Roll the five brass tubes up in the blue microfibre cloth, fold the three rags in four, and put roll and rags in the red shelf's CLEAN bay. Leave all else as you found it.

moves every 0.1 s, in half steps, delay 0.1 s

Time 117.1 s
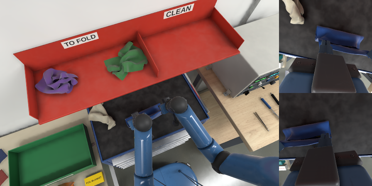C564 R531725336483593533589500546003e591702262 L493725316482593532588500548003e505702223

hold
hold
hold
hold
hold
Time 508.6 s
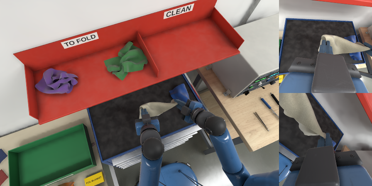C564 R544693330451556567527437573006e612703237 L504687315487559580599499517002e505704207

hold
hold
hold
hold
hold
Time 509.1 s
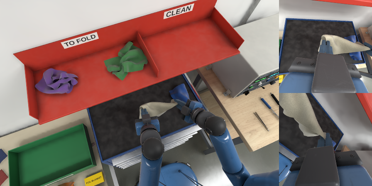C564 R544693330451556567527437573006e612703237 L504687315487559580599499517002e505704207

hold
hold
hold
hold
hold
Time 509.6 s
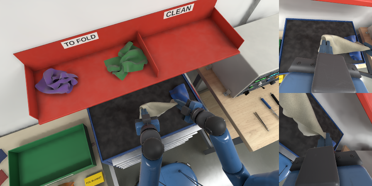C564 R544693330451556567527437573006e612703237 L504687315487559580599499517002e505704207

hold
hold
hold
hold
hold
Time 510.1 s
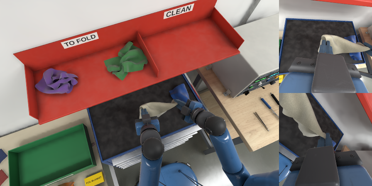C564 R544693330451556567527437573006e612703237 L504687315487559580599499517002e505704207

hold
hold
hold
hold
hold
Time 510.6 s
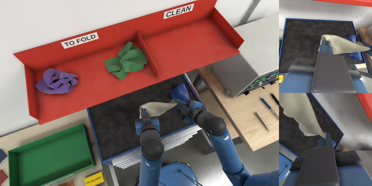C564 R544693330451556567527437573006e612703237 L504687315487559580599499517002e505704207

hold
hold
hold
hold
hold
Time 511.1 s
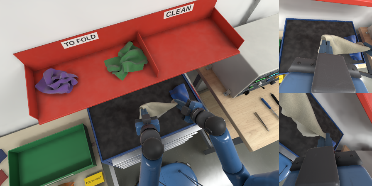C564 R544693330451556567527437573006e612703237 L504687315487559580599499517002e505704207

hold
hold
hold
hold
hold
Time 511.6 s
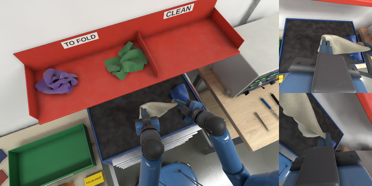C564 R544693330451556567527437573006e612703237 L504687315487559580599499517002e505704207

hold
hold
hold
hold
hold
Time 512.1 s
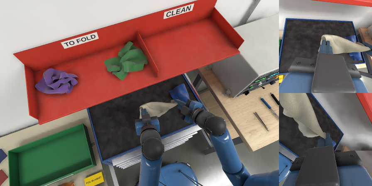C564 R544693330451556567527437573006e612703237 L504687315487559580599499517002e505704207

hold
hold
hold
hold
hold
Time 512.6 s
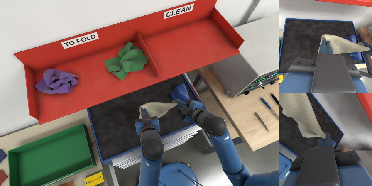C564 R544693330451556567527437573006e612703237 L504687315487559580599499517002e505704207

hold
hold
hold
hold
hold
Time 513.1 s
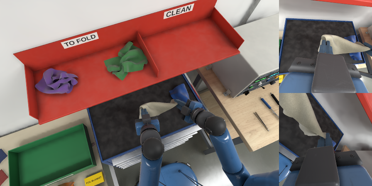C564 R544693330451556567527437573006e612703237 L504687315487559580599499517002e505704207

hold
hold
hold
hold
hold
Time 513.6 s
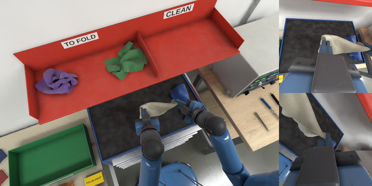C564 R544693330451556567527437573006e612703237 L504687315487559580599499517002e505704207

hold
hold
hold
hold
hold
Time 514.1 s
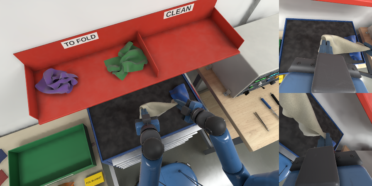C564 R544693330451556567527437573006e612703237 L504687315487559580599499517002e505704207

hold
hold
hold
hold
hold
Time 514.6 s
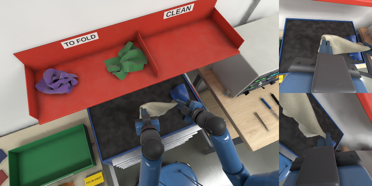C564 R544693330451556567527437573006e612703237 L504687315487559580599499517002e505704207

hold
hold
hold
hold
hold
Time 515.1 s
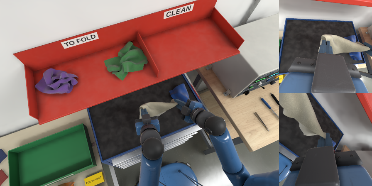C564 R544693330451556567527437573006e612703237 L504687315487559580599499517002e505704207

hold
hold
hold
hold
hold
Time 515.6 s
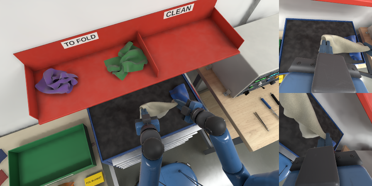C564 R544693330451556567527437573006e612703237 L504687315487559580599499517002e505704207

hold
hold
hold
R500500500502500500500
hold
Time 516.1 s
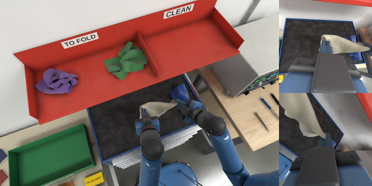C564 R544693330451556567527437573006e612703237 L504687315487559580599499517002e505704207

hold
hold
hold
hold
hold
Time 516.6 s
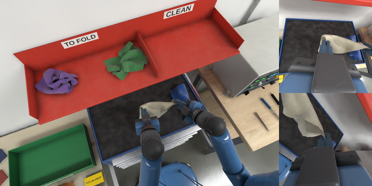C564 R544693330451556567527437572006e612703236 L504687315487559580599499517002e505704207

hold
hold
hold
hold
hold
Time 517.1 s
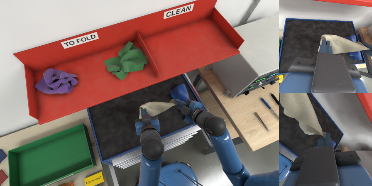C564 R544693330451556567527437572006e612703236 L504687315487559580599499517002e505704207

hold
hold
hold
hold
hold
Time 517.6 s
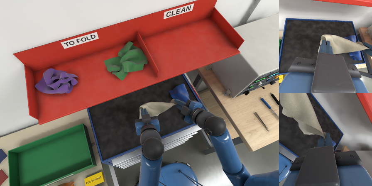C564 R544693330451556567527437572006e612703236 L504687315487559580599499517002e505704207

hold
hold
hold
hold
hold
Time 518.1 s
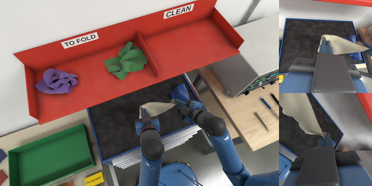C564 R544693330451556567527437572006e612703236 L504687315487559580599499517002e505704207

hold
hold
hold
hold
hold
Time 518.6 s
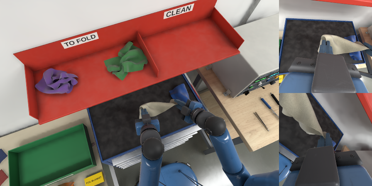C564 R544693330451556567527437572006e612703236 L504687315487559580599499517002e505704207

hold
hold
hold
hold
hold
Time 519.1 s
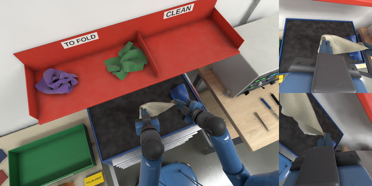C564 R544693330451556567527437572006e612703236 L504687315487559580599499517002e505704207

hold
hold
hold
hold
hold
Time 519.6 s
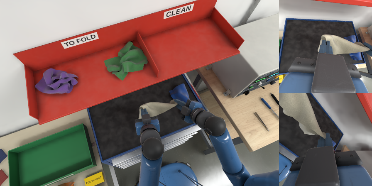C564 R544693330451556567527437572006e612703236 L504687315487559580599499517002e505704207

hold
hold
hold
hold
hold
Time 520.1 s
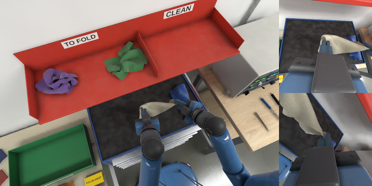C564 R544693330451556567527437572006e612703236 L504687315487559580599499517002e505704207

hold
hold
hold
hold
hold
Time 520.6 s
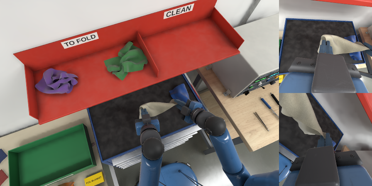C564 R544693330451556567527437572006e612703236 L504687315487559580599499517002e505704207

hold
hold
hold
hold
hold
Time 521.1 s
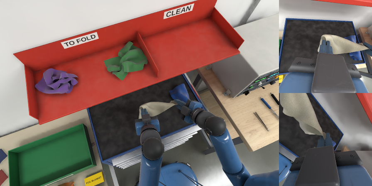C564 R544693330451556567527437572006e612703236 L504687315487559580599499517002e505704207

hold
hold
hold
hold
hold
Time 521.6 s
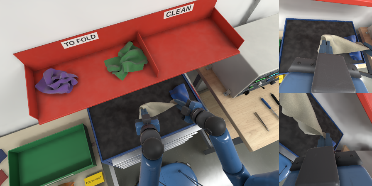C564 R544693330451556567527437572006e612703236 L504687315487559580599499517002e505704207

hold
hold
hold
hold
hold
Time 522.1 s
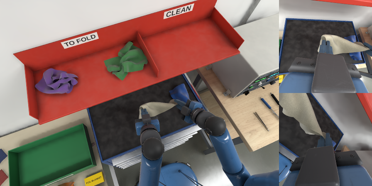C564 R544693330451556567527437573006e612703236 L504687315487559580599499517002e505704207

hold
hold
hold
hold
hold
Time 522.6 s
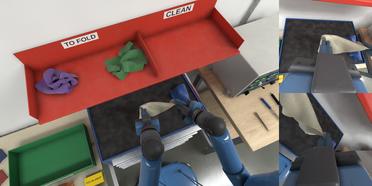C564 R544693330451556567527437572006e612703236 L504687315487559580599499517002e505704207

hold
hold
hold
hold
hold
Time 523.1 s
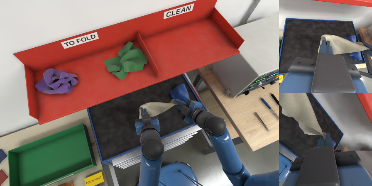C564 R544693330451556567527437572006e612703236 L504687315487559580599499517002e505704207

hold
hold
hold
hold
hold
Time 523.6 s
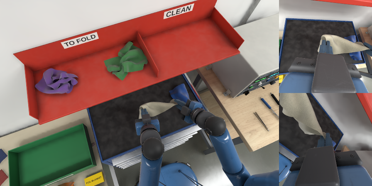C564 R544693330451556567527437572006e612703236 L504687315487559580599499517002e505704207

hold
hold
hold
hold
hold
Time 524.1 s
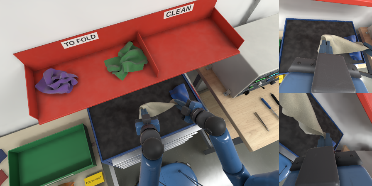C564 R544693330451556567527437572006e612703236 L504687315487559580599499517002e505704207

hold
hold
hold
hold
hold
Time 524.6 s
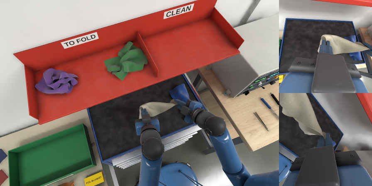C564 R544693330451556567527437572006e612703236 L504687315487559580599499517002e505704207

hold
hold
hold
hold
hold
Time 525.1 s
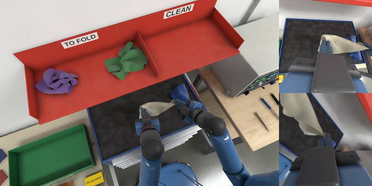C564 R544693330451556567527437572006e612703236 L504687315487559580599499517002e505704207

hold
hold
hold
hold
hold
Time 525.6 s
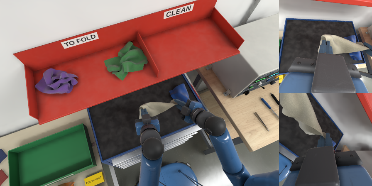C564 R544693330451556567527437572006e612703236 L504687315487559580599499517002e505704207

hold
hold
hold
hold
R503502494 L504512496498498500500
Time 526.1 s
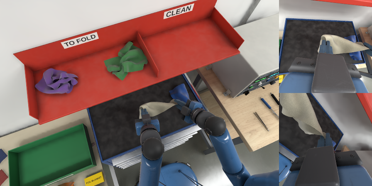C564 R544693330451556567527437572006e612703236 L504687315487559580599499517002e505704207

R507504489498502498500 L505524491496498500500
R509506483496502496500 L507536485494498501500
R510508479496502496500 L508546481494496501500
R510512479496504496500 L510550481494496499500
R509514483496504496500 L509548485494496499500
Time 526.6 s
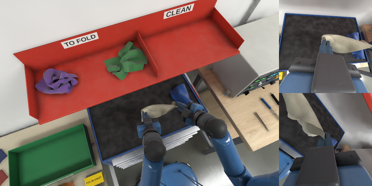C564 R545694327453558566527438574006e614703234 L506695313485562577598500519002e505704202

R505522491493502495500 L505550493492498499500
R500532502491500493500 L500550504490498499500
R495536514491502495500 L493546515488498497500
R490538525491502495500 L490540525488498497500
R487536533491502495500 L487536533490498497500
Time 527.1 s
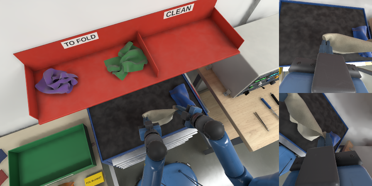C564 R546701326458565563525441577006e614703234 L506709312484568571598500522002e504704199

R485534535494502497500 L485534535490498499500
R485532535494504497500 L483532538490498499500
R485530535494504497500 L485530537490498497500
R485530537494502497500 L485530537490496497500
R485532537496502496500 L485530537492496499500
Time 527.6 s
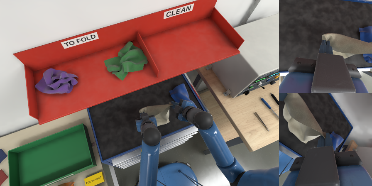C564 R542711335462571560525446580006e608704243 L502719322484576564597500524002e506704211

R485530537496504496500 L483528538492498499500
R485528537496504496500 L483528538492498497500
R485530537496502496500 L483528538492496497500
R485530535496502496500 L485526537492496499500
R489522529496502498500 L489522531494498499500
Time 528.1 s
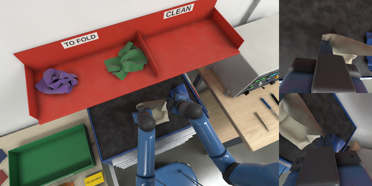C564 R538720346466575557525449582006e601704251 L498727333484581556596500527002e506702223

R492516523 L492516523
R495508512498502500500 L495508510498500500500
hold
hold
hold
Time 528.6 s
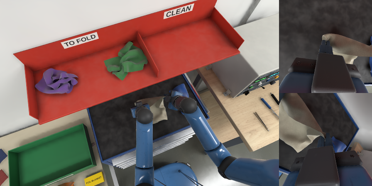C564 R536724352468576556526451583006e598703256 L496731338484583553596501528002e505701229

hold
hold
hold
hold
hold
